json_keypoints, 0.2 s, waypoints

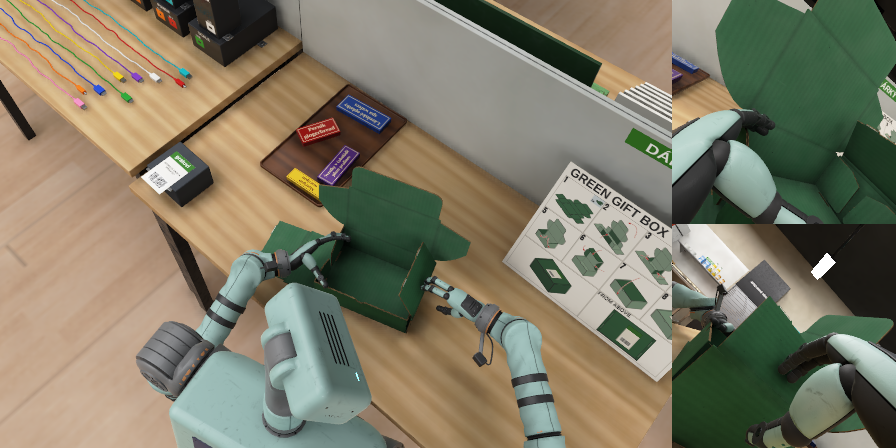R 492 -99 93, 13 72 -68, 12 67 73, 56, tips 13 5 104, 18 73 105, 3 73 105. L 472 126 86, 8 -99 -12, -99 -7 -7, 81, tips 20 25 95, 18 -103 95, 6 -105 95. Base. Camera -116 -202 1356, 45 26 -85, 48 -88 -1
{"right": {"points": [477.4, -185.9, 174.4, 487.8, -124.4, 65.1, 497.1, -73.7, 121.0], "thumb": [13.2, 4.7, 104.3], "index": [17.5, 73.4, 105.4], "middle": [3.4, 73.3, 104.9]}, "left": {"points": [462.1, 244.8, 100.0, 421.9, 122.3, 82.2, 522.0, 129.7, 89.1], "thumb": [20.3, 24.6, 95.2], "index": [17.9, -103.4, 95.1], "middle": [6.1, -105.5, 95.3]}, "base": [0.0, 0.0, 0.000]}

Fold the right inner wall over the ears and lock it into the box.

{"right": {"points": [485.8, -156.5, 175.7, 491.1, -98.8, 64.0, 496.0, -45.2, 117.8], "thumb": [13.0, 4.6, 104.2], "index": [17.7, 73.7, 105.4], "middle": [3.4, 73.4, 104.8]}, "left": {"points": [463.2, 245.2, 95.4, 422.7, 122.8, 78.3, 522.8, 130.0, 85.4], "thumb": [12.9, 24.9, 94.9], "index": [17.8, -103.6, 95.0], "middle": [3.2, -104.6, 95.8]}}
